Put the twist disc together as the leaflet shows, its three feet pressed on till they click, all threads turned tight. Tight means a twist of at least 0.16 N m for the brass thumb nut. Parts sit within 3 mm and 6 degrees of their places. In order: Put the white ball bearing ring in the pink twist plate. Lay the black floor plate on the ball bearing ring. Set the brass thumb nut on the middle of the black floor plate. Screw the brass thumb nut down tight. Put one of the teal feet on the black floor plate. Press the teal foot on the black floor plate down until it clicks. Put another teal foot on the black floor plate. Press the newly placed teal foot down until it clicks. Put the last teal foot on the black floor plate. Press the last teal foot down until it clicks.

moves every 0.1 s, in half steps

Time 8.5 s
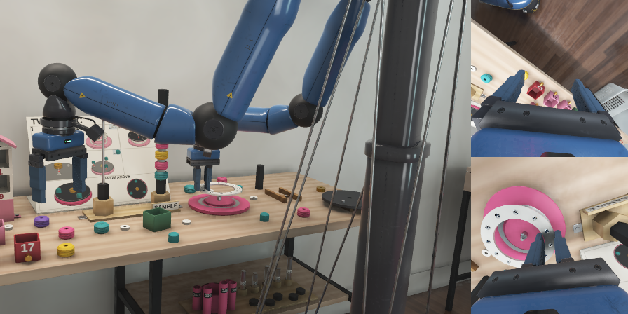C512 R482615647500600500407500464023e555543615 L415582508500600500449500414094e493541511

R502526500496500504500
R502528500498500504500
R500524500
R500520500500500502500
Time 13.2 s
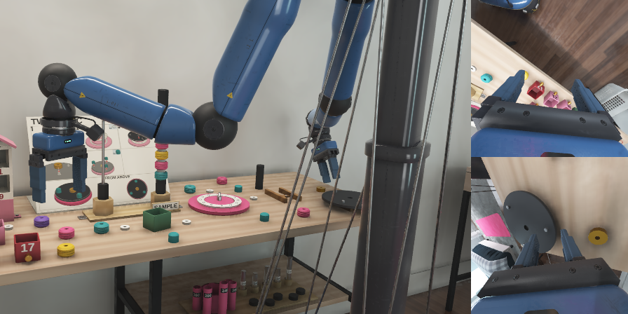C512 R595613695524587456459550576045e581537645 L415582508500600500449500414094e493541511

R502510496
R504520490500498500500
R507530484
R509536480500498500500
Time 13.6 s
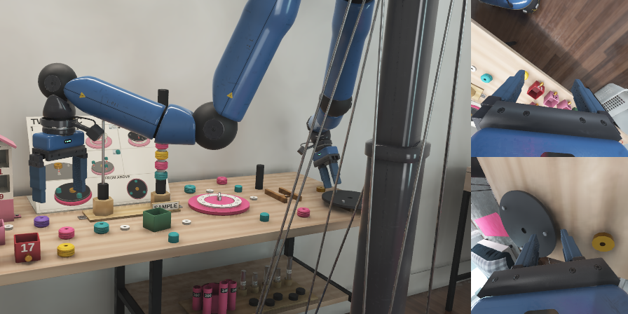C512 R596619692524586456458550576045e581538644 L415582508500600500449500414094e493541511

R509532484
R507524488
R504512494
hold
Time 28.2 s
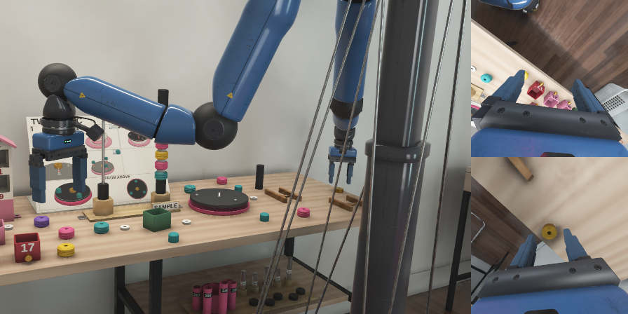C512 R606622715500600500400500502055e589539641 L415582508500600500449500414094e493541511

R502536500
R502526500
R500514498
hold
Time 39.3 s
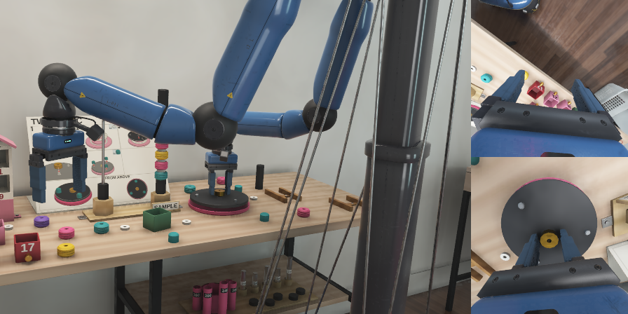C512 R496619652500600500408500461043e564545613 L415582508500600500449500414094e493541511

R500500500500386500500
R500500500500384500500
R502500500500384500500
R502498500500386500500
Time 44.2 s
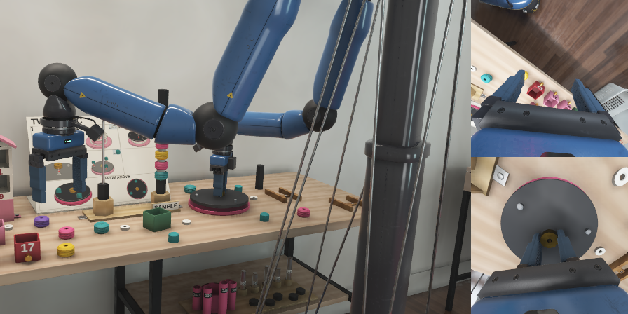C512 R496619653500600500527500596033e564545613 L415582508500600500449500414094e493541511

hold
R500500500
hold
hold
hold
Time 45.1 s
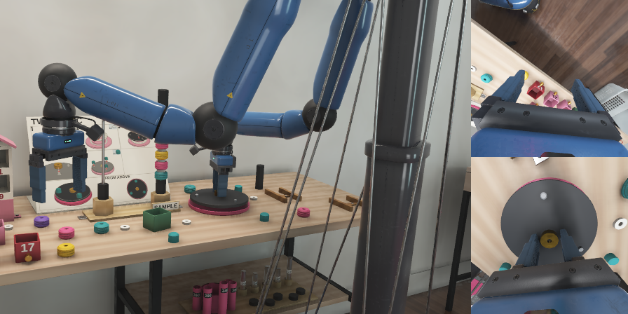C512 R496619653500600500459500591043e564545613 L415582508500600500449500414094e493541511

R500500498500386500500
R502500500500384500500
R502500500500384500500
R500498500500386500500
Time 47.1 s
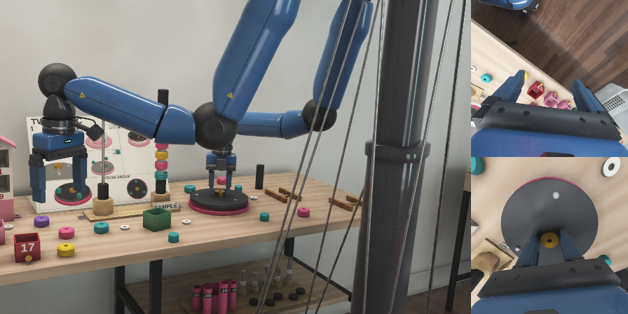C512 R496619652500600500599500514043e564545613 L415582508500600500449500414094e493541511

R500498500500386500500
R500498500500392500460
R500500500500434500460
R500500500500478500460
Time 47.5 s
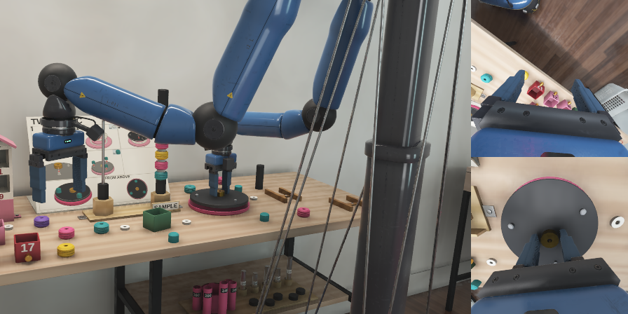C512 R496619652501600500572500569035e564545614 L415582508500600500449500414094e493541511

R500498500500496500460
R500498500500500502490
R500498500500502502490
R500498500500510500490
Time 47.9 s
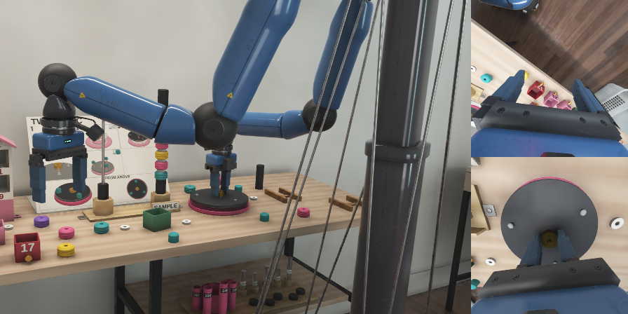C512 R496619652500600500573500568033e564545613 L415582508500600500449500414094e493541511

R500498500500550500500
R500498500500592500500
R500498500500610500500
R500498500500614500500
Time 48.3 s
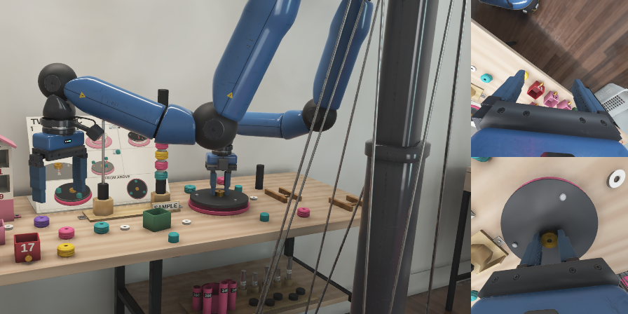C512 R496619652500600500600500506033e564545613 L415582508500600500449500414094e493541511

R500498500500616500500
R500498500500616500500
R500498500500616500500
R500498500500614500500
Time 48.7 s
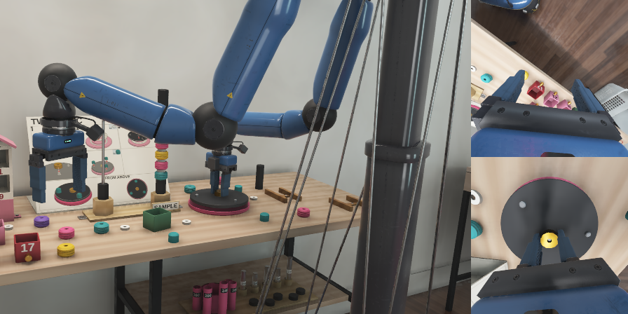C512 R496619652500600500568500427033e564545613 L415582508500600500449500414094e493541511

R500498500500614500500
R500498500500616500500
R500498500500616500500
R500500500500614500500
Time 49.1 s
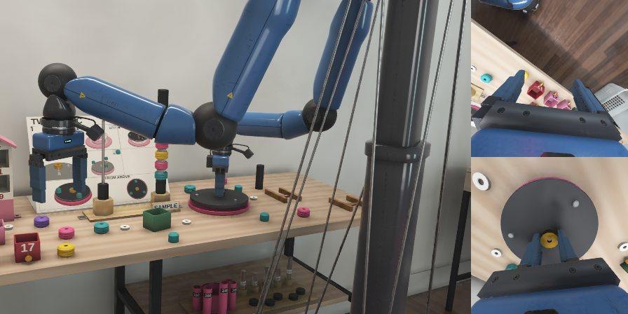C512 R496619653500600500486500401033e564545613 L415582508500600500449500414094e493541511

R500500500500614500500
R500500500500616500500
R500500500500616500500
R500500500500614500500
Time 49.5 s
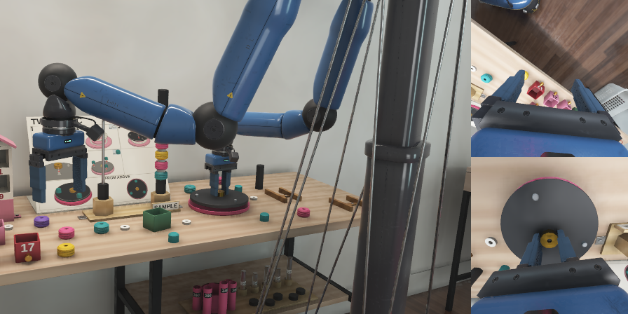C512 R496619653500600500414500448033e564545613 L415582508500600500449500414094e493541511

R500500500500614500500
R500500498500616500500
R500500498500616500500
R500500498500614500500
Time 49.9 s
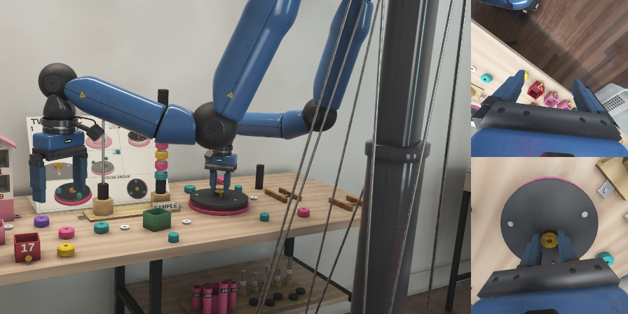C512 R496619653500600500406500533033e564545613 L415582508500600500449500414094e493541511

R500500500500614500500
R500500500500614500500
R500500500500616500500
R500500500500616500500
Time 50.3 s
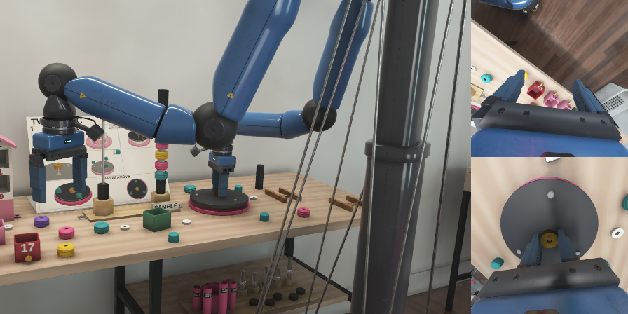C512 R496619653500600500466500594033e564545613 L415582508500600500449500414094e493541511

R500500500500616500500
R500500500500608500510
R500500500500566500500
R500500500500522500500
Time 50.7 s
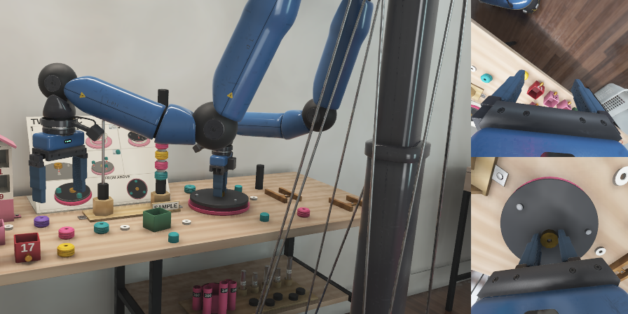C512 R496619652500600500528500596042e564545613 L415582508500600500449500414094e493541511

hold
R500498500
hold
hold
hold
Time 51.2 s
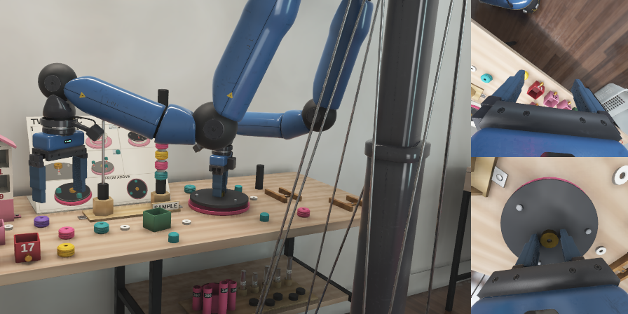C512 R496619653500600500528500596043e564545614 L415582508500600500449500414094e493541511

R500500500500450500500
R500500500500402500500
R500500500500388500500
R500498500500386500500
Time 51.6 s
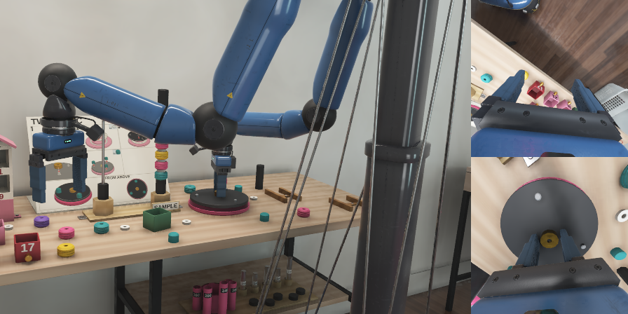C512 R496619653500600500470500595043e564545614 L415582508500600500449500414094e493541511

R500498500500384500500
R500500500500384500500
R500500498498384500500
R502500498498386500500
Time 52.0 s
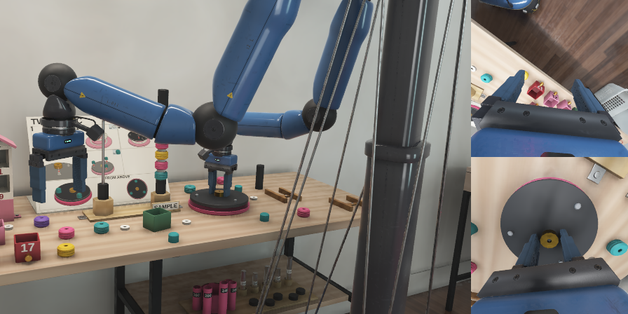C512 R496619652500600500407500537043e564545613 L415582508500600500449500414094e493541511

R500500500500386500500
R500500500500386500500
R500498500500384500500
R500498500500384500500
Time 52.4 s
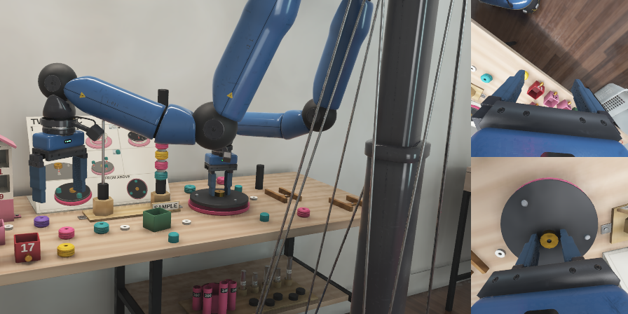C512 R496619652500600500413500451043e564545613 L415582508500600500449500414094e493541511

R500500500500386500500
R500500500500386500500
R500500500500386500500
R502500500500384500500
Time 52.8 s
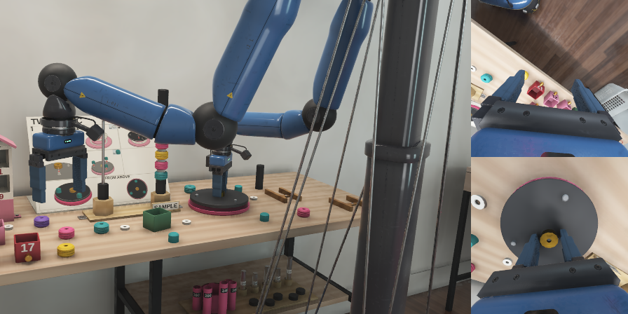C512 R496619652500600500483500402043e564545613 L415582508500600500449500414094e493541511

R502500500500386500500
R500498500500386500500
R500498500500384500500
R500500500500386500500
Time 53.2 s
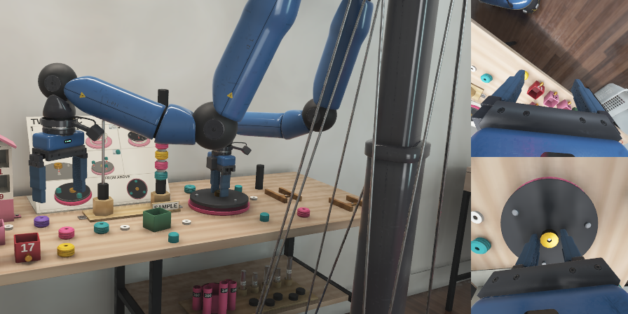C512 R496619652500600500565500424043e564545613 L415582508500600500449500414094e493541511

R500500500500386500500
R500500500500384500500
R500500500500384500500
R500498500500386500500
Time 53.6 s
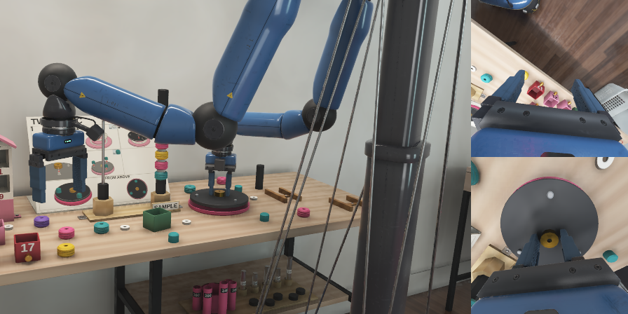C512 R496619652500600500600500503043e564545614 L415582508500600500449500414094e493541511

R500498500500386500500
R500500500500392500460
R500500500500434500460
R500500500500478500460
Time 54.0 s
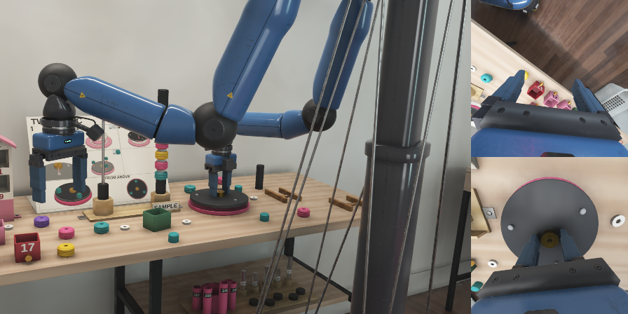C512 R496619652500600500573500568043e564545614 L415582508500600500449500414094e493541511

hold
R500498500500500500463
R500498500
R500498500500510500500
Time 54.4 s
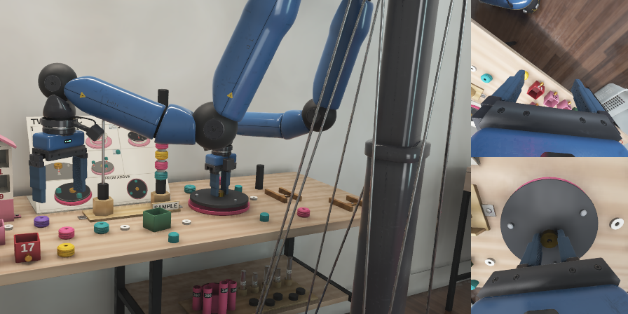C512 R496619653501600500572499570033e564545614 L415582508500600500449500414094e493541511

R500498500500550502500
R500498500500592502500
R500498500500610500500
R500498500500616500500
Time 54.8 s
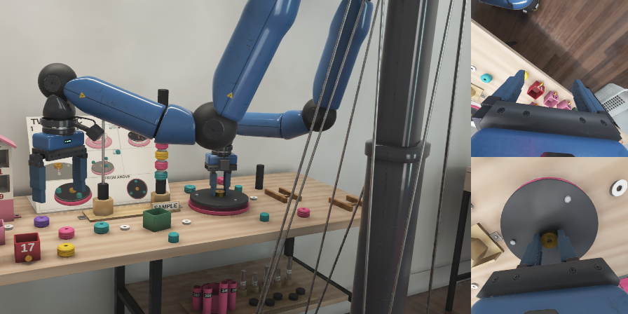C512 R496619653501600500598499517033e564545614 L415582508500600500449500414094e493541511

R500498500500616500500
R500498500500614500500
R500498500500614500500
R500498500500614500500
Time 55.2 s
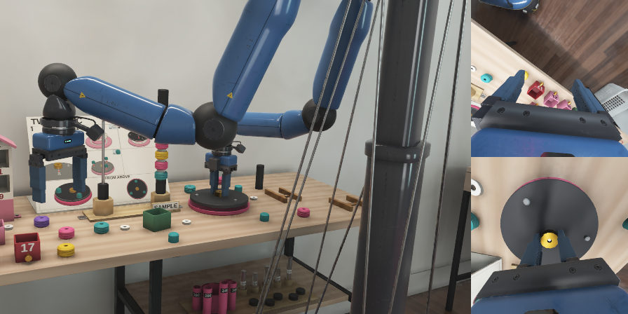C512 R496619652500600500576499435033e564545614 L415582508500600500449500414094e493541511

R500498500502616500500
R500498500502616500500
R500498500500616500500
R500500500500614500500
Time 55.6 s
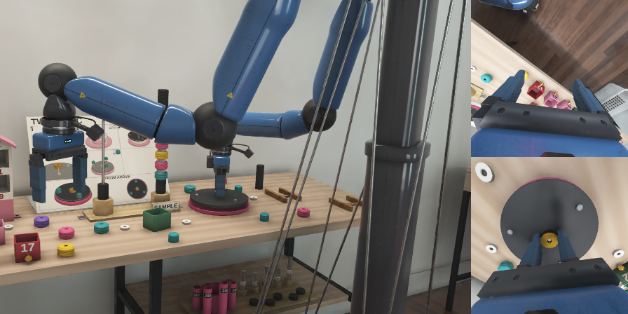C512 R496619652500600500497500400033e564545614 L415582508500600500449500414094e493541511

R500500500502614500500
R500500500502616500500
R500500500500616500500
R500500500500614500500
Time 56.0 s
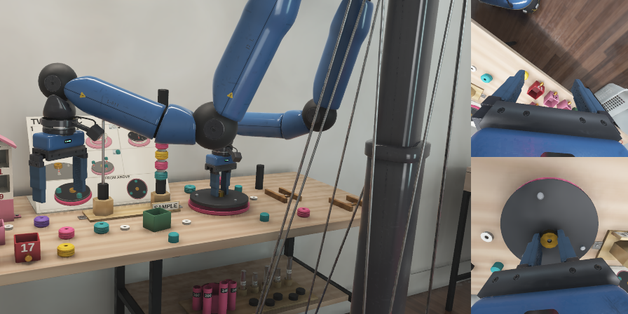C512 R496619652500600500421500439033e564545614 L415582508500600500449500414094e493541511

R500500500500614500500
R500500500500616500500
R500500500500616498500
R500500500500614498500
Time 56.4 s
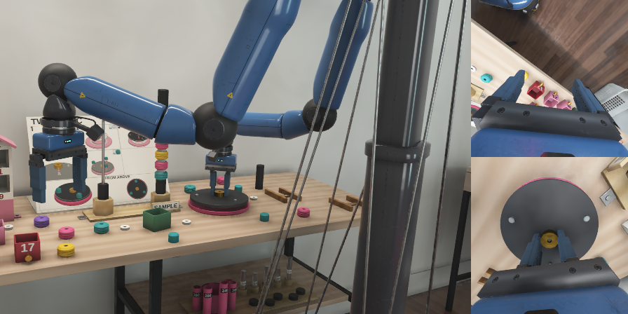C512 R496619652500600500403500523033e564545613 L415582508500600500449500414094e493541511

R500500500500614500500
R500500500500616500500
R500500500500616498500
R500500500500616500500
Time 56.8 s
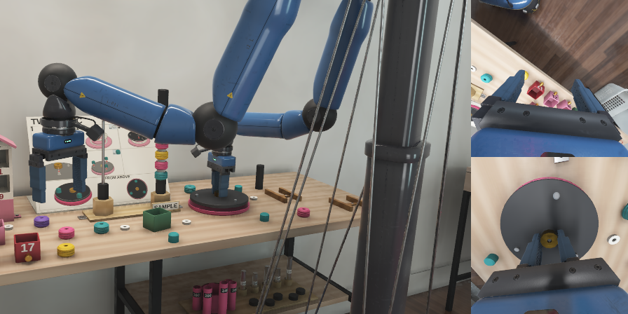C512 R496619652500600500456500590033e564545613 L415582508500600500449500414094e493541511

R500500500500614500500
R500500500500606500510
R500500500500566500500
hold
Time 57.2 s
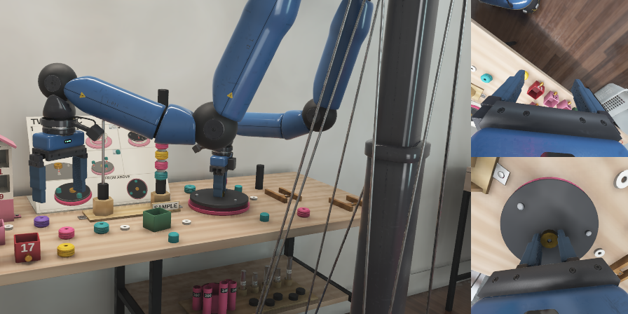C512 R496619653500600500526500596040e564545613 L415582508500600500449500414094e493541511

R500498500500504500500
hold
hold
hold
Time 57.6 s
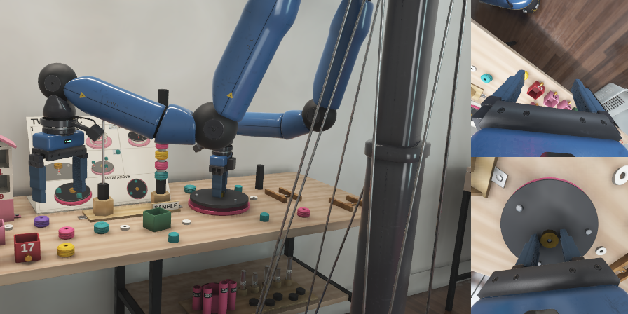C512 R496619653500600500528500596043e564545613 L415582508500600500449500414094e493541511

R500500500500450500500
R500500500500402500500
R500500500500388500500
R502500500500388500500
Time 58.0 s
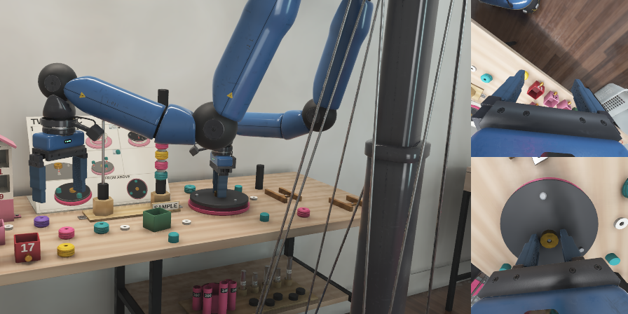C512 R496619653500600500460500592043e564545613 L415582508500600500449500414094e493541511

R502500500500386500500
R500498500500386500500
R500498500500388500500
R500500500500388500500
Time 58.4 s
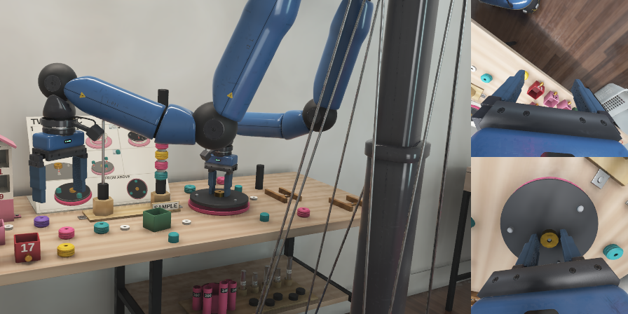C512 R496619653500600500404500529043e564545613 L415582508500600500449500414094e493541511

R500500500500386498500
R500500500500386498500
R500500500500386500500
R500498500498394500460
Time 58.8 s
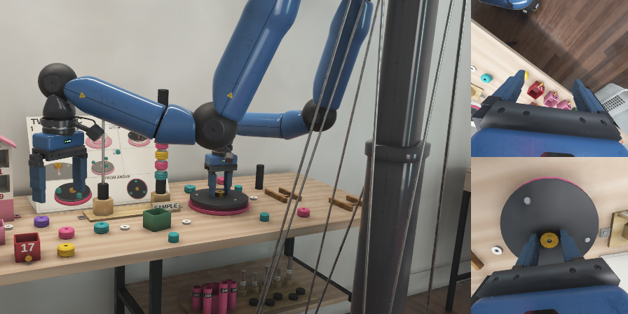C512 R496619653500600500416500445043e564545613 L415582508500600500449500414094e493541511

R500498500500436500460
R500500500500480500460
hold
R500500500500500500500
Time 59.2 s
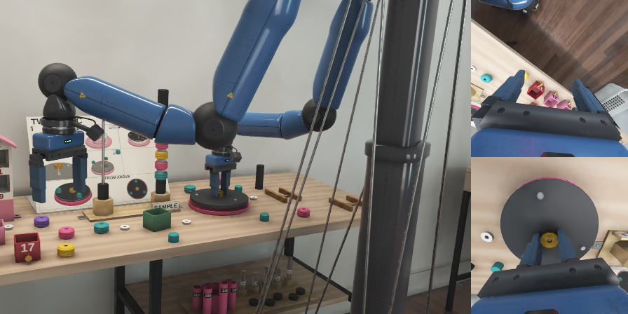C512 R496619653500600500428500431033e564545614 L415582508500600500449500414094e493541511

R500498500500500500466
R500498500500508500500
R500500500500546500500
R500500500500586500500
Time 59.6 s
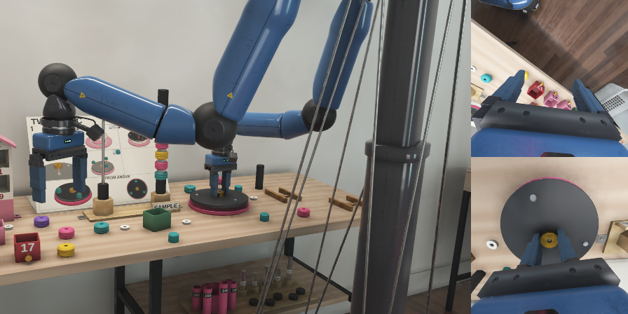C512 R496619653500600500413500451033e564545614 L415582508500600500449500414094e493541511

R500500500500604500500
R500502500500606500500
R500502500500606500500
R500502500500604500500
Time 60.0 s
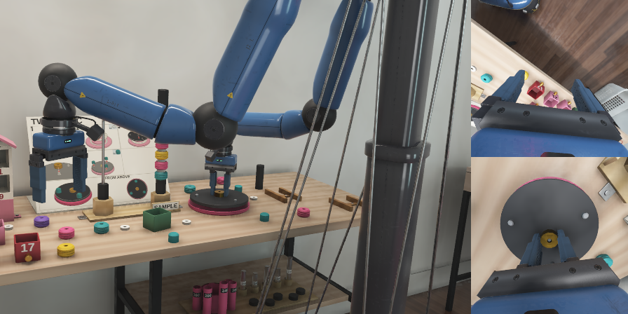C512 R496619653500600500404500529033e564545614 L415582508500600500449500414094e493541511

R500504500500590500500
R500504500500574500500
R500504500500566500500
R500506500500560500500
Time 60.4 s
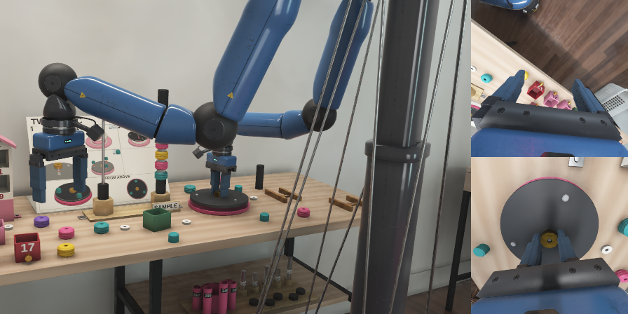C512 R496619653500600500435500576033e564545614 L415582508500600500449500414094e493541511

R500506500500536500500
R500506500500512500500
hold
hold
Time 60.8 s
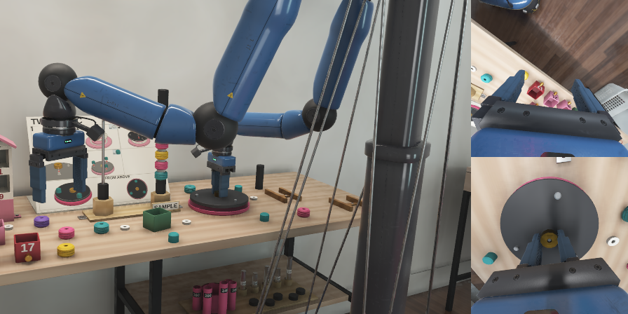C512 R496619653500600500444500583033e564545614 L415582508500600500449500414094e493541511

R500506500500524500500
R500506500500550500500
R500506500500558500500
R500506500500556500500
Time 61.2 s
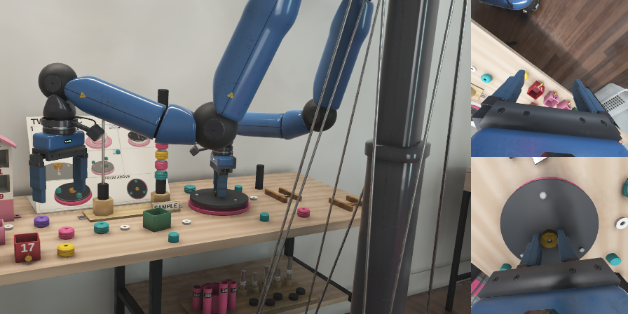C512 R496619653500600500476500597033e564545614 L415582508500600500449500414094e493541511

R500506500500534500500
R500506500500512500500
hold
hold
R500502500
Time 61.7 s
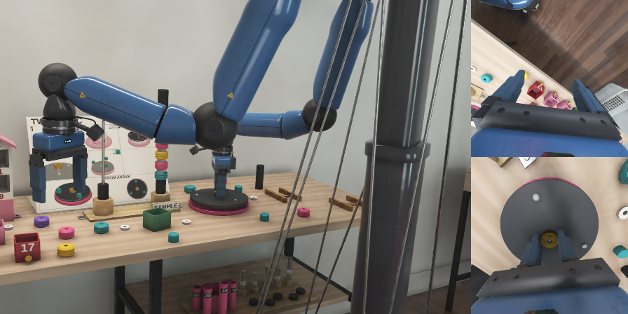C512 R496619652500600500485500599033e564545614 L415582508500600500449500414094e493541511

R500498500500502500510
hold
hold
hold
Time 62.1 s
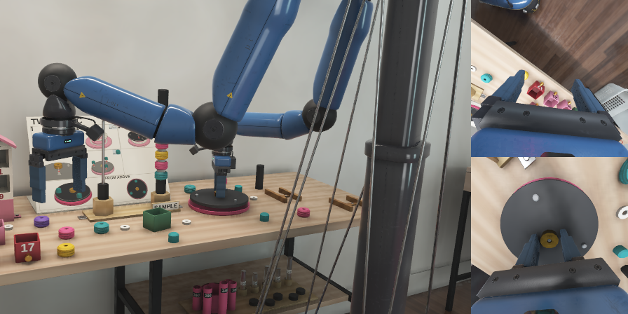C512 R496619653500600500485500599043e564545613 L415582508500600500449500414094e493541511

hold
hold
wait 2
R500482500
R502464504500498500500
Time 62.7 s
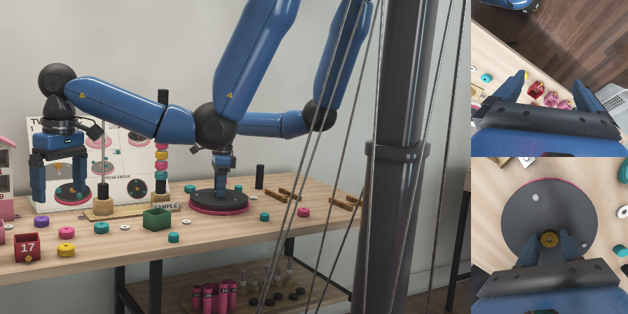C512 R496618653500600500486500599043e565545613 L415582508500600500449500414094e493541511

R513460529500482500500
R525466561500466500504
R532484591500452500500
R537502610502440500506
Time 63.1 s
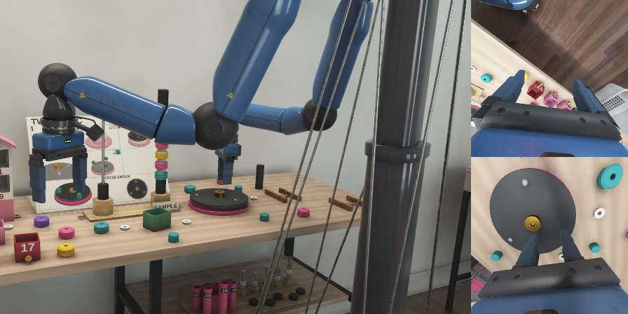C512 R501611665499600500463500593043e564545617 L415582508500600500449500414094e493541511

R540512618502436500500
R539518614502436498500
R537518600502442498500
R530514583500454500500
